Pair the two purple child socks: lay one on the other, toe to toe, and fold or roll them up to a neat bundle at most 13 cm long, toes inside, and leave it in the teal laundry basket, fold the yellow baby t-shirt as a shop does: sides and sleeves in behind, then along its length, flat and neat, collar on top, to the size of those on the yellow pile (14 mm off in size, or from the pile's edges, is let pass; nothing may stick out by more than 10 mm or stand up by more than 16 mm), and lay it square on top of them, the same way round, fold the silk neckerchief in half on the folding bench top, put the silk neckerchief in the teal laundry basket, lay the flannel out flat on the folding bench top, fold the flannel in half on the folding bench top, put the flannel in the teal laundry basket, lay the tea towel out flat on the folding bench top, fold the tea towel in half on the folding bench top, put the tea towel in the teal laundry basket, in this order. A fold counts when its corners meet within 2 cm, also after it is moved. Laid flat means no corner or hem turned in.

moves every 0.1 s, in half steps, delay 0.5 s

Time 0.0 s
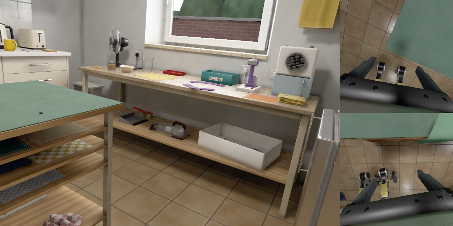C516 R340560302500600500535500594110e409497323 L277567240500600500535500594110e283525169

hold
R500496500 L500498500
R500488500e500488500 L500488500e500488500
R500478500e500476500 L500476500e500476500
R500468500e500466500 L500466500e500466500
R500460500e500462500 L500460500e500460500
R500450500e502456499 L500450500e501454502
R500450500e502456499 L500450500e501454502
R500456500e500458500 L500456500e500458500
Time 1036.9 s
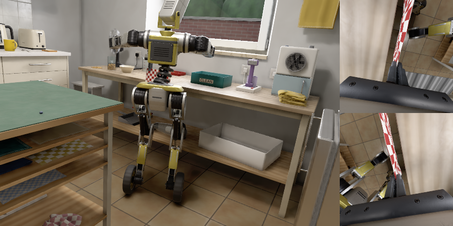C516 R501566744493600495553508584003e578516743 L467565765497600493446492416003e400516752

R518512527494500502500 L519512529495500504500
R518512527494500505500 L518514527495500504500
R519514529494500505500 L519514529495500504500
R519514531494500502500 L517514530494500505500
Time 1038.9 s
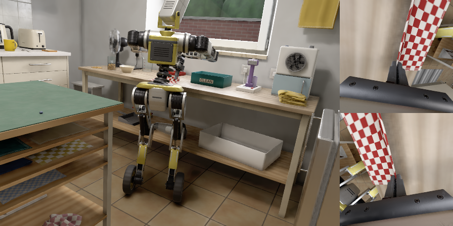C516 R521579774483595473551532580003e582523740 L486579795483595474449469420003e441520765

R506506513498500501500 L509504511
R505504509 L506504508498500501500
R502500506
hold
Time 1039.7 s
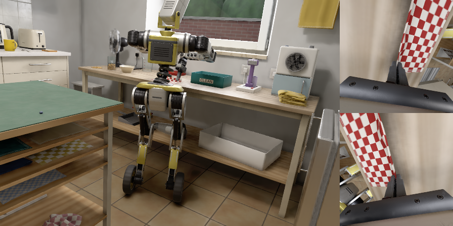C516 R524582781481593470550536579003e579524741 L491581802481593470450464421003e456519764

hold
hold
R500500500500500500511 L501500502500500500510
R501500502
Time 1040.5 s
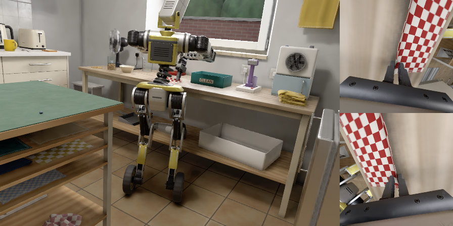C516 R524582781481593469550536579022e578524741 L491582802481593470450464421022e456519764

R506500510502500499500 L506500510502500499500
R510498515503500497500 L510498515505500496500
R513498518505500496503 L511498519506500495503
R512498521507500496500 L512496521507500496500
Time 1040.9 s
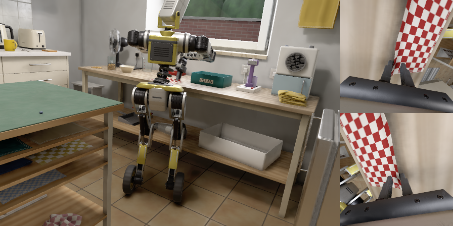C516 R524582781481593470550536579025e579524741 L491582802481593470450464421025e456519764

R512496521507500496500 L512496521507500496500
R514496520508500494500 L514496520507500496500
R511494517508500494500 L511494517507500496500
R507492515509500495500 L509492513509500495500
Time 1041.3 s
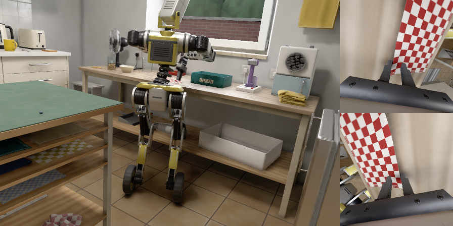C516 R526581784482594472550533580028e578523741 L493581805483595472449467420028e460518763

R508490512509500495506 L506490513508500494506
R505486506507500496500 L505486509506500495500
R503480503507500496507 L504480505506500495508
R500474503506500495500 L501474502507500496500
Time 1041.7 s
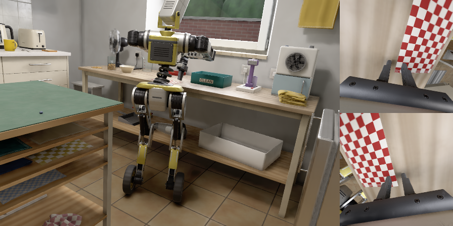C516 R529581788486596477551527582028e578522742 L496580809485596477448473419028e464517762

R498472501505500496512 L498472501506500498512
R497472497 L497472497503500497500
R495472491502500499515 L495472491502500499516
R493470485 L490472485502500499500
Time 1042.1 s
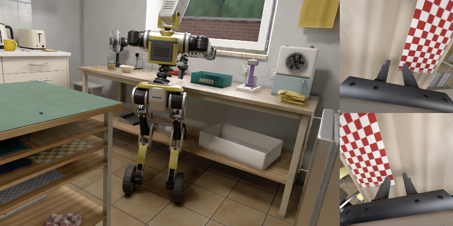C516 R530577790489598483552520583041e579520742 L497577811489598483447479418040e459515764

R490472482502500499508 L487472482502500499507
R489480483 L489478483
R491486487 L492486488
L496494493
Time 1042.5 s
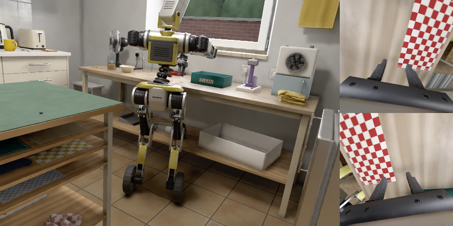C516 R529571789491599486553517583068e581517742 L496571810491599486447483417068e452513765

hold
R500500500
hold
hold
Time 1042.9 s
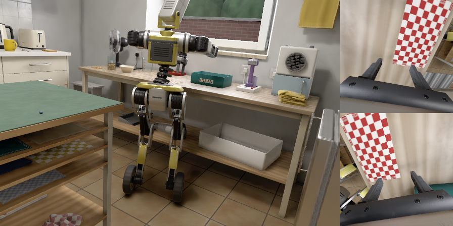C516 R527566786492599486553516584076e582515742 L494566807491599487447484417075e445511766

hold
hold
hold
hold
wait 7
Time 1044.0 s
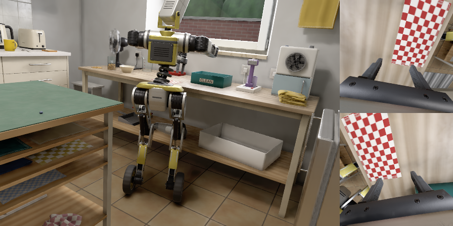C516 R527566786492599486553516584076e582515742 L494566807491599487447484417075e445511766

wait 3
R498514494e503502497 L498514494
R492528488e505508496 L494528487
R493534485 L491536484
R493534485 L491536487
R493534485 L493534485
R493534485 L493534485
R495530488 L494530490
R496524493 L496526493
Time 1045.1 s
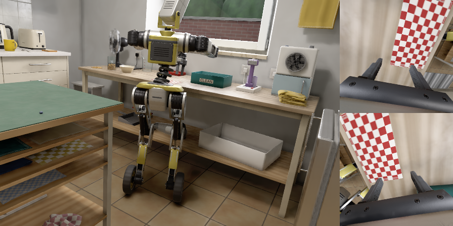C516 R526572783492599486553516584076e583517741 L493572804491599487447484417075e442514766

R496522495 L496522495
R495522494 L496522495
R494514490 L492514491
R491504487 L491504487
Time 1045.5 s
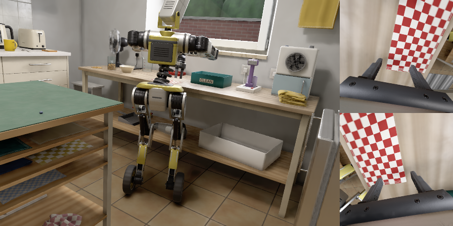C516 R525578781492599486553516584076e583520740 L491578802491599487447484417075e439518765

R490500485 L491500484
R490500482 L490500482
R490500482 L489500483
R490500485 L489500483
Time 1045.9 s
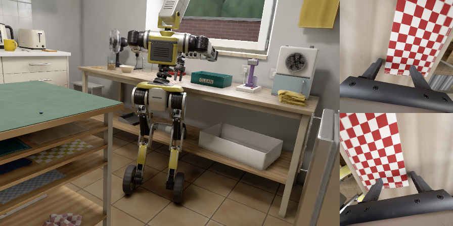C516 R524582779492599486553516583076e583523740 L490582800491599486447484417075e438520765

R490500485 L490500485
R490500482 L491500484
R490500482 L490500482
R490500485 L489500483
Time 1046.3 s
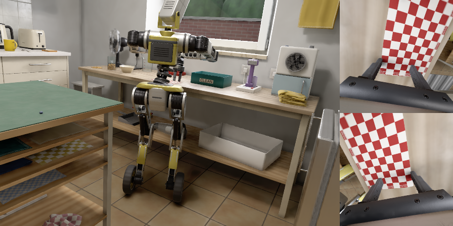C516 R522582776492599486553516584076e583523739 L488582797491599487447484417075e433521764

R490500485 L490500485
R489500483 L490500485
R490500482e500498500 L489500483
R490500485e503492500 L490500485
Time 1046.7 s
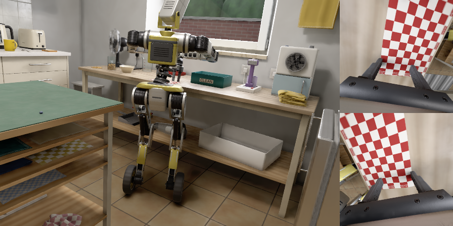C516 R519582772492599486553516583076e583524739 L486582793491599487447484417075e429521764

R495500491e503494500 L495500491
R497500497e500502500
hold
hold
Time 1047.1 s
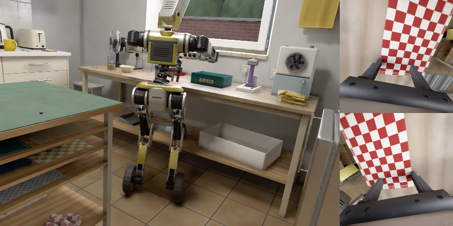C516 R517582768492599486553516584076e583524739 L483582789491599487447484417075e425521763

R497500497 L498500494
R495500491 L495500491
R492500488 L494500490
R494500490 L494500490
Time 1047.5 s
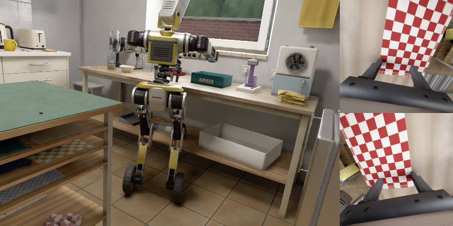C516 R516582767492599486553516584076e583524739 L483582789491599487447484417075e424521762

R497496497 L497496497
R503490503 L501492504
R504486507 L505488506
R504486507500500500496 L505486506500500500497
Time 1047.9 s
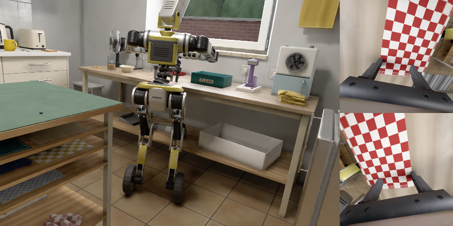C516 R515582766492599486553516584076e583524739 L482582787491599487447484417075e423521762

R504478505 L502476506
R503468503500500500496 L501466504500500500496
R501462502 L501462502
R501462502500500500496 L500464500500500500496
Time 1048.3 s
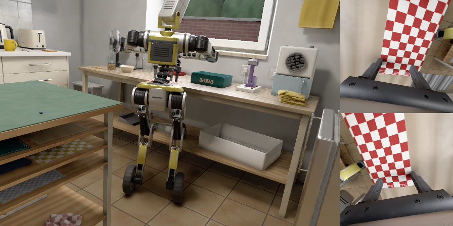C516 R515581766492599486553516584076e583523739 L482581787491599487447484417075e423521762

R500464500 L500464500
R500464500500500500497 L500462500500500500496
R500462503 L501462502
R501466502 L501466502
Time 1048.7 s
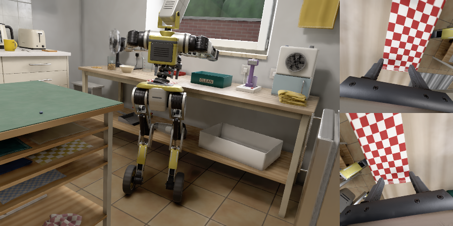C516 R516573767492599486553516584064e584521740 L483573788491599487447484417064e423518763

R500478500 L501478502
hold
R500500500
hold
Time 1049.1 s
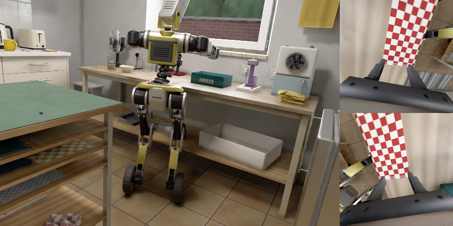C516 R516566767492599486553516584061e584517740 L483566788491599487447484417060e423514763

B499500500
B491500502
B477500506
B462500510
B450499512
B444499514
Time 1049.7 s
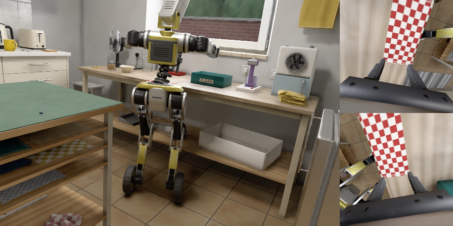C516 R516563767492599486553516584061e584516740 L483563788491599487447484417060e423513764

B444499514
B448500513
B458500510
B472500507
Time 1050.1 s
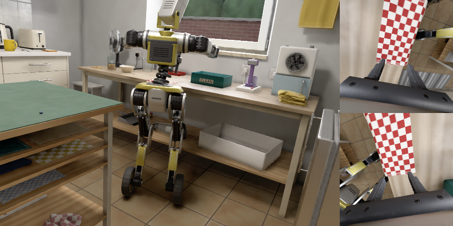C516 R512564756492599486551516585061e580516728 L479564777492599486448484416060e419513747

B488500503
hold
hold
hold
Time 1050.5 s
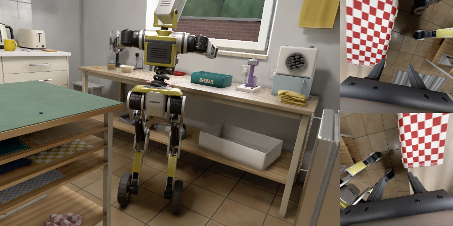C516 R506563733493599486547516587061e574516710 L471563752492599486452484414060e412513722

hold
hold
R496504501506500498500 L495504504505500496500
R491506502510502494503 L491506505512502492503
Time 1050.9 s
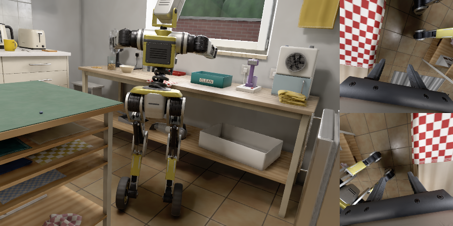C516 R504564729493599486547516587061e574516707 L470564748492599486453484413060e412513719

R488508505515504490500 L488510508516502491500
R488510505521504488500 L487512509519504489500
R488514505522504486500 L485514510522504486500
R485514504525504486504 L483514511524504485505
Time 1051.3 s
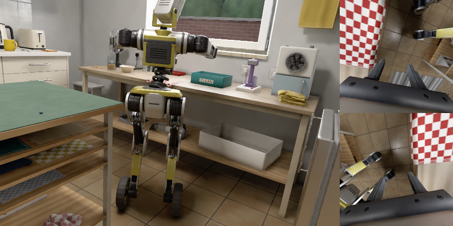C516 R504564729493599487547514587061e574516707 L469564748493599487452486413060e411513719

R484516506527504485500 L485516513525502484500
R485516504528502484500 L485516513528502484500
R487516506530502483500 L483516511530504483500
R488516505530504483500 L486516512530504483500
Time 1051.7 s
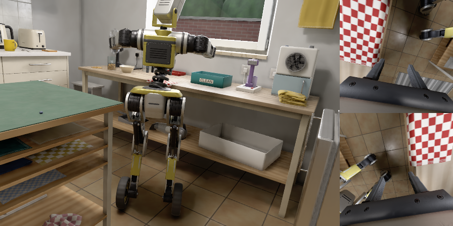C516 R502566730501600499550500587064e570514709 L467566750500600500450500413063e402515715

R490516503528504484500 L488516510528502484500
R494516502528502484503 L491516508525502484503
R497514503527500485500 L492516506525502484500
R498514501524500485500 L497516505525500484500
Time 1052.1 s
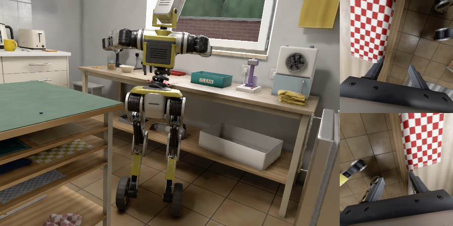C516 R499569731512597519550477583068e562514711 L464569752512597519449523417068e391518707

R501516502525500484500e460500502 L500516506527498482500
R501518502527500482500e453488503 L500516506528500484500
R503518503529500481500e446486501 L500516506530500483500
R503516503529500481500e446494498 L500516506529500481500
